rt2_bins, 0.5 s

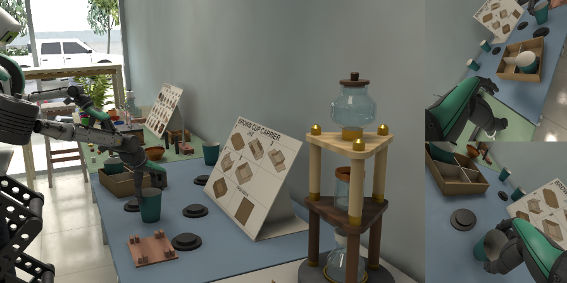R 467 -241 82, -1 1 -100, 76 65 0, 68, tips 15 5 124, 24 88 125, 6 89 125, -10 40 64, -21 40 58. L 388 319 151, -1 -1 -100, -84 55 0, 62, tips 15 -8 125, 24 -85 125, 7 -85 125, -10 -40 66, -22 -39 59. Base. Camera 251 -1436 557, 33 91 -25, 94 -35 -4

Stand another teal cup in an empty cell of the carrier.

0 128 128 153 128 128 128 115 127 129 128 127 127 128 128 127 127 128 129 124 128 129 125 128 128 128 128 128 128 90 128 128 128 128 128 128 128 128 128 128 128 128 128 128 128 128 128 128
